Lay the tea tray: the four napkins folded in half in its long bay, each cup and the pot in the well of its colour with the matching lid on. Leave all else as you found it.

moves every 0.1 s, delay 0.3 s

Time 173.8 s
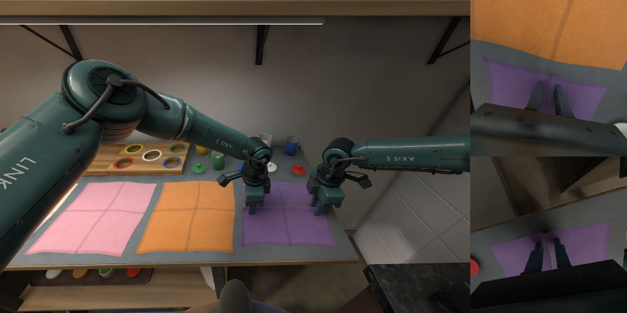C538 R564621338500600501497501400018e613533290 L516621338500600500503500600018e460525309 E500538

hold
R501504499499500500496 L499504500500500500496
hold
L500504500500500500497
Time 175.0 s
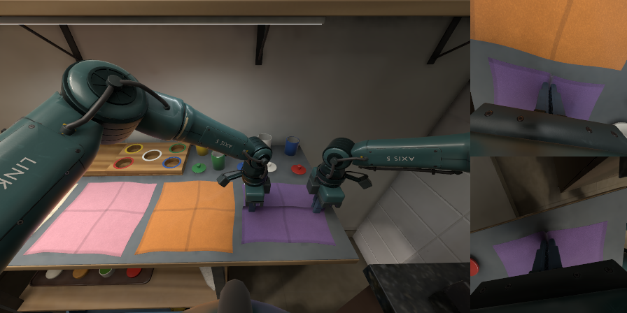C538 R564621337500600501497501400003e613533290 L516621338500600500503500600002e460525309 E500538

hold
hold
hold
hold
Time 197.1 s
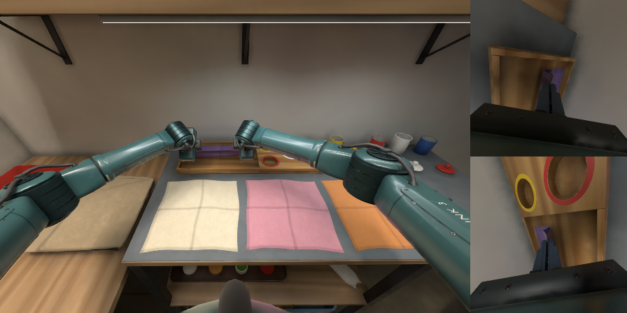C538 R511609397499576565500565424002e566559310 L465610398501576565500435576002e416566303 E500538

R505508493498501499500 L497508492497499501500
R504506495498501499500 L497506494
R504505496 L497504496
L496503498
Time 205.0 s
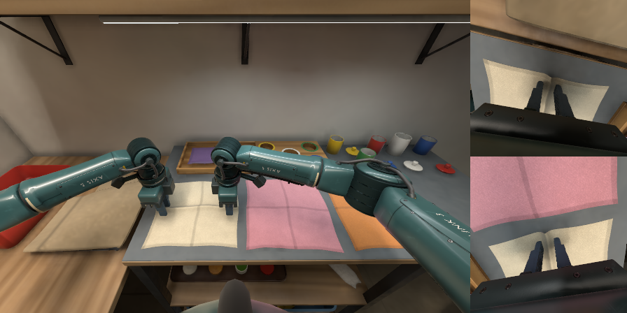C538 R497620338500600501499501400019e567565308 L450620338500600500501500600019e393567288 E500538

R501505501500501500495 L499506499499500500494
hold
hold
hold
R501505501500500499495 L500506499499500500496
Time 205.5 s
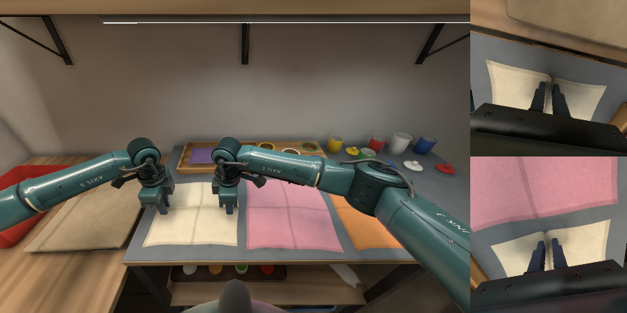C538 R497620338499600501499501400014e567565308 L450620338500600500501500600014e393567287 E500538

L500506499499500500505
hold
hold
R500505501499500500497 L499506499499500500504
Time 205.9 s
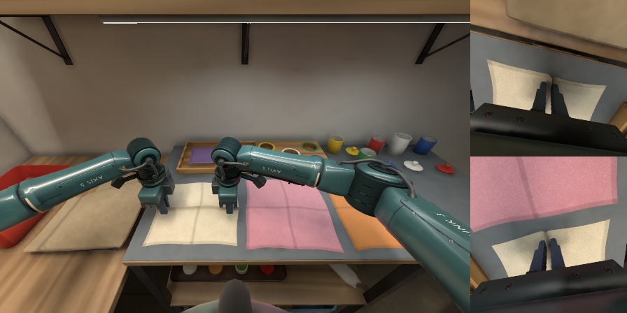C538 R497620338500600501499501400010e567565308 L450620338500600500501500600010e393567287 E500538

hold
R501505501500500500500
hold
hold
hold
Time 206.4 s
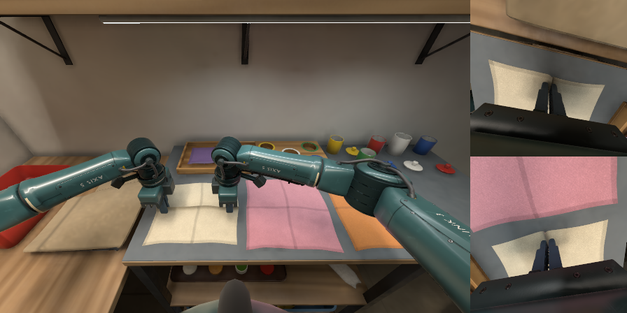C538 R497620338499600500499500400004e567565308 L450620337500600500501500600005e393567287 E500538

R500501501 L500501501500500500500
hold
hold
hold
hold
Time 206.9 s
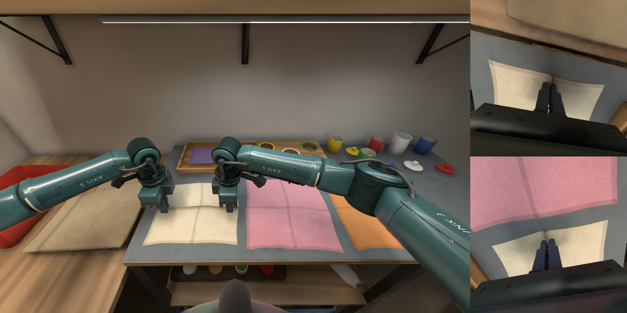C538 R497620337499600500499500400003e567565308 L450620337500600500501500600004e393567287 E500538

R500501500500500500495 L500501500500500500495
hold
hold
hold
hold
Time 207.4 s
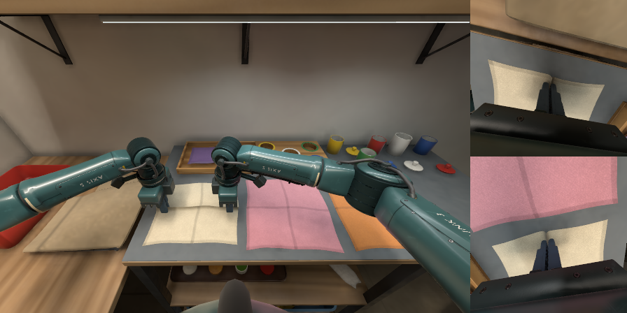C538 R497620337499600500499500400002e567565308 L450620337500600500501500600002e393567287 E500538

hold
R500494501 L500495501
R500487501501500500500 L500487501
R500478501502500500500 L500478501501500500500
R500473502502499500500 L501473502503499500500
R501471503503499500500 L501471503504499500500
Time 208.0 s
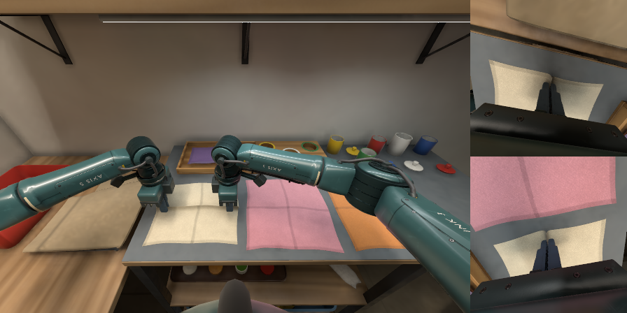C538 R497618337499600500499500400002e567564308 L450618337500600500501500600002e393566287 E500538

R501470504504500500500 L501471505504500500500
R502471505506500500500 L502471506505500500500
R502471506507500500500 L502471507507500500500
R503472510508500500500 L503472511509500500500
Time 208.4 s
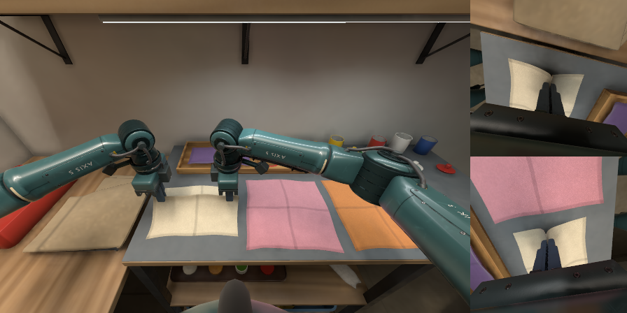C538 R498604339499600506500506400002e569557310 L451605339500600506500494600002e392561288 E500538

R504474515510500500500 L504474515510500500500
R506478520511500500500 L507478520510500500500
R508481525512500500500 L508481525511500500500
R509484527512500500500 L508485528512500500500
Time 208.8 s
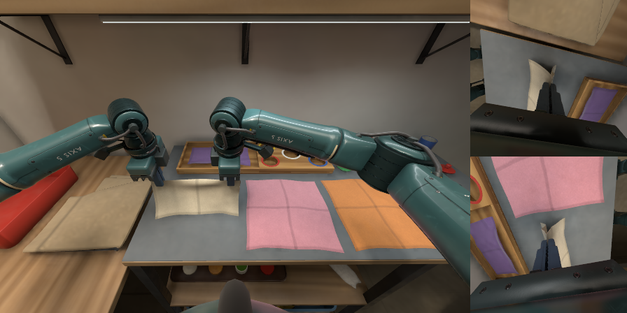C538 R499592343499598518500518402002e571551310 L452592343500598519500481598002e392557290 E500538

R509487528512500500500 L508487529512500500500
R508491530512500499500 L508491530512500500500
R508494531512500500500 L507494531512500501500
R508497531511500500500 L507497531512500501500
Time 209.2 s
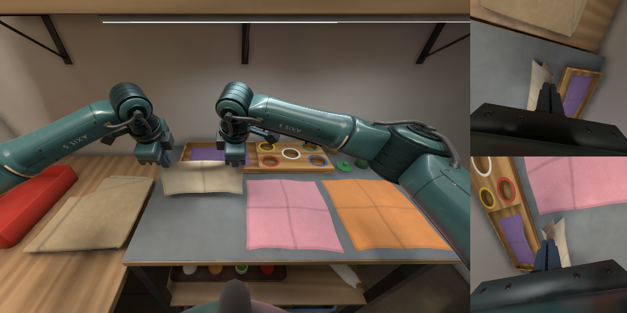C538 R503585355499593536500536407002e574546310 L456585355501594535500465594002e396555294 E500538

R508499531511500500500 L507499531512500500500
R507500531511500500500 L506501531511500500500
R507500531511500500500 L506501531510500500500e509501506
R507500531510500500500 L506501531510500500500e509500506
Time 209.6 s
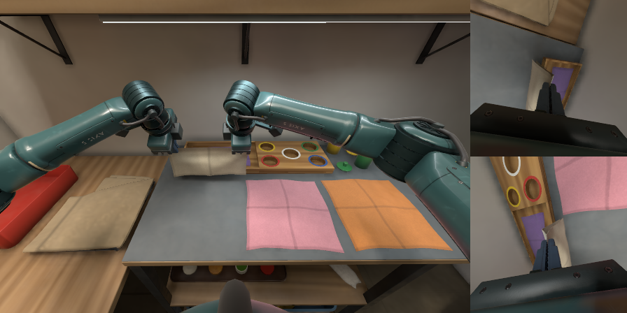C538 R506583367500587549500549413002e575545310 L459583367500587549500451587002e399555296 E500538

R506501531509500500500 L505501531510500500500
R505502531509500500500 L503502531509500501500
R504502531508500500500 L502502531508500501500
R503502531507500500500 L501503531508500500500
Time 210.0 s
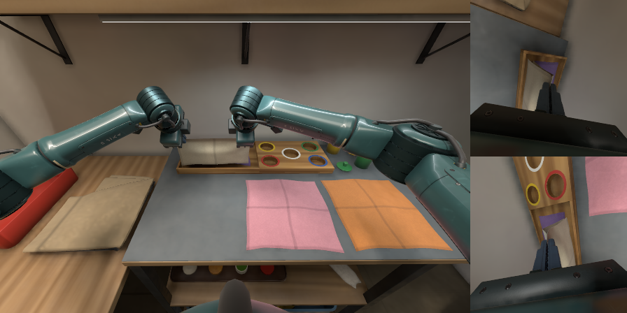C538 R509583383500577563500563423002e574547310 L462583383501577563500437577002e405556300 E500538

R502503530507500500500 L500504530507500500500
R502504530507500500500 L500506530506500500500
R502506530506501500500 L500506530506500500500
R502507529505501500500 L499507529505500501500
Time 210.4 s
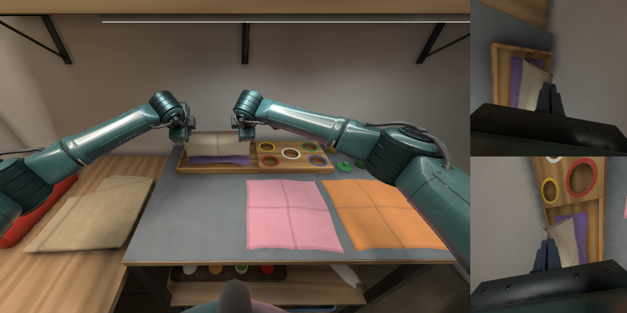C538 R510584396500570572500572430002e570549311 L464584397501570572500428570002e412558303 E500538

R501507528505500500500 L499508528504499500500
R501506524 L499507524504499500500
R501506519502500500500 L499506519
R501504514502500500500 L498505513502500500500
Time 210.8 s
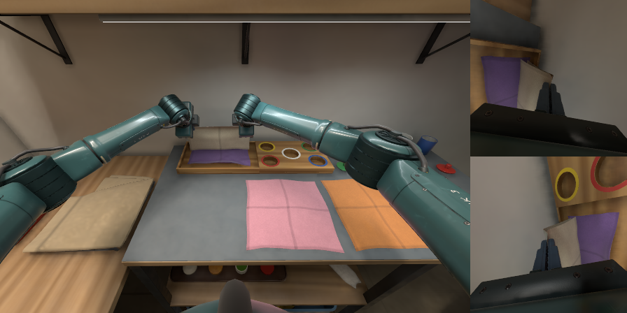C538 R511586409500564577500577436002e562551311 L465586410501564576500424564002e420559306 E500538

R501503510 L498503509
L498503504
hold
R501501500
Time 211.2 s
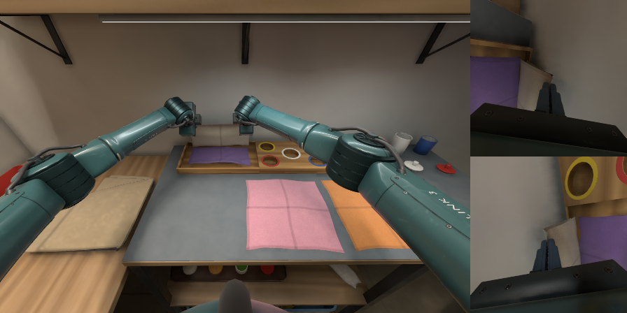C538 R511588416499562579500579438002e554551311 L465588416501562579500421562002e425559308 E500538

hold
hold
hold
hold
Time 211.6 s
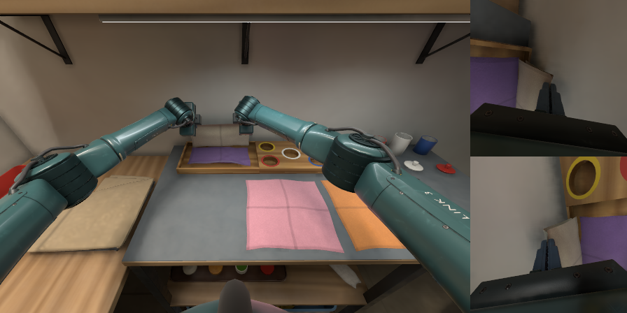C538 R511588416499562579500579438002e554551311 L465588416501562579500421562002e426559308 E500538

hold
hold
R501502497 L498502498
R501505495 L498504495
R501508492499501500500 L498507492499499501500
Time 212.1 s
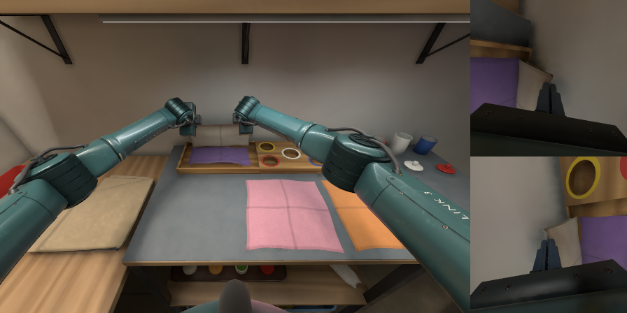C538 R511588416499562579500579438002e554551311 L465589416501562579500421562002e426559308 E500538

R501510490498501499500 L498509490498499501500
R502510489498501499500 L498510489497500500500
R501511489498500500500e511501500 L498511489497500500500
R501512489497500500500 L498511489497500500500
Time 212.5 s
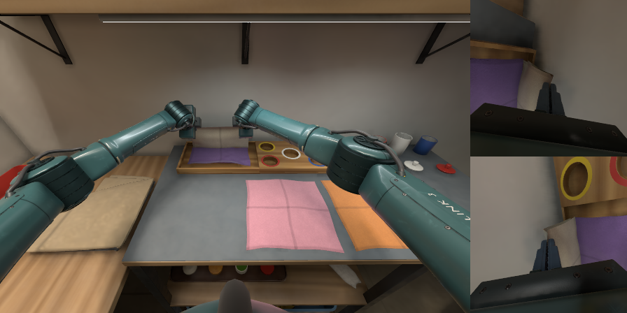C538 R511591413500563578500578437002e557553311 L464591413500563578500422563002e423561307 E500538

R501512489496501500500 L498511490497499500500
R501512489496501500500 L498512490496499500500e495500498
R502512489496500500500 L498513489496500501500
R502513490495500500500 L498512489496500501500
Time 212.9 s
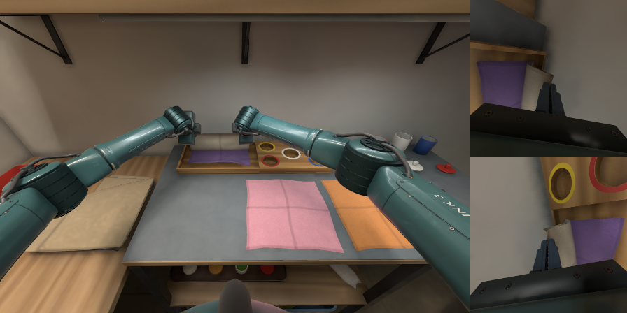C538 R511595409500565576500576435002e560554311 L464595409501566575500425566002e421563306 E500538

R501513490495501499500 L498513489495499500500
R501512489496501499500 L498512489495499500500
R501512489496501500500 L498511489496499500500
R501511489496501500500 L498512489496500501500
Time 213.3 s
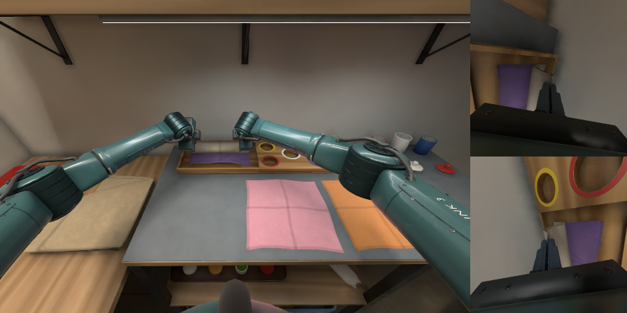C538 R511601404500570571500571430002e563556310 L464601405501570571501429570002e419564305 E500538

R501511489496500500500 L498512489496500501500
R501512489496500500500 L498512489496499500500
R501512488496501500500 L498512488496499500500
R501511488496501499500 L499511488496500500500
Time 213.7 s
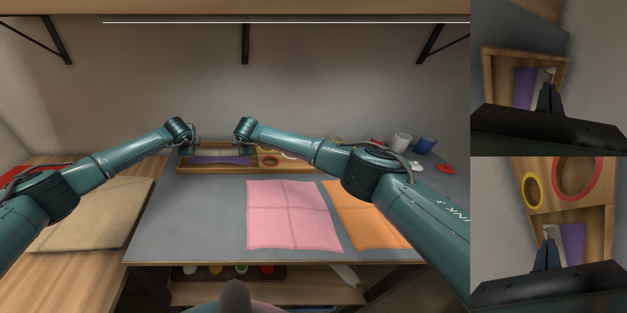C538 R511606399500574567500567426002e565558310 L464606399500575567501433575002e417566303 E500538

R501511489496500499500 L499511489496500500500
R501510491497500500500 L498509490
R501508492498501500500 L498507492498499501500
R501505494498501500500 L498505494498499501500
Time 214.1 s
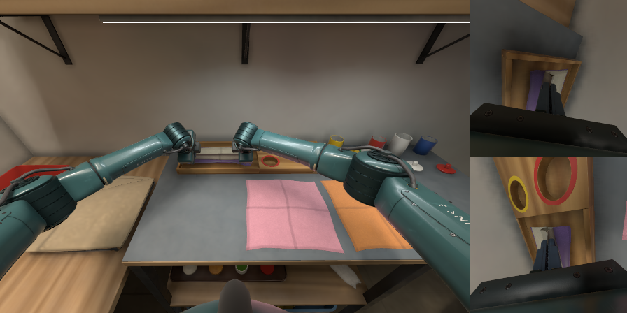C538 R511611394501578563500563422002e566560309 L464611394500578562500438578002e415568302 E500538

R502504496 L499504496
L499503498499500500500
R501501499
hold
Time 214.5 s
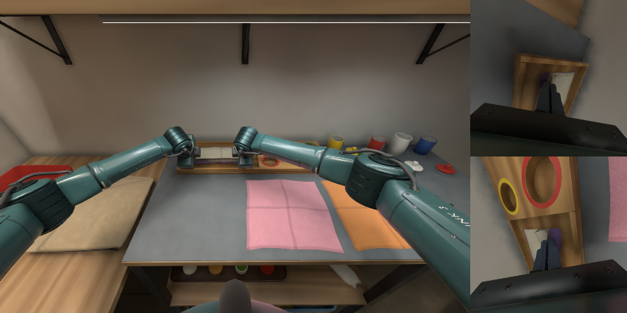C538 R511614392500579561499561421002e567561309 L464613392500580561500439580002e414569301 E500538

hold
R501500500499500499512 L498500500500499500512
hold
R499500499500500500500
hold
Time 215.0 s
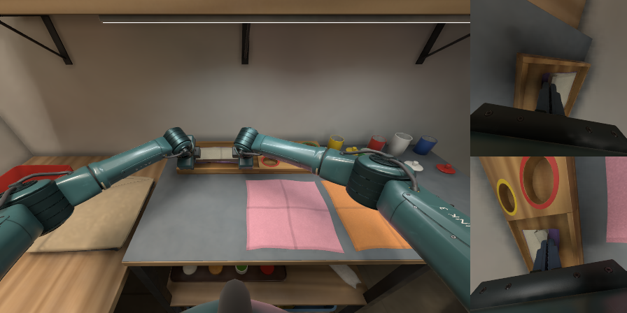C538 R511614391500579561499561421003e567561309 L464614392500580560500440580002e414569301 E500538

R499500500
hold
hold
hold
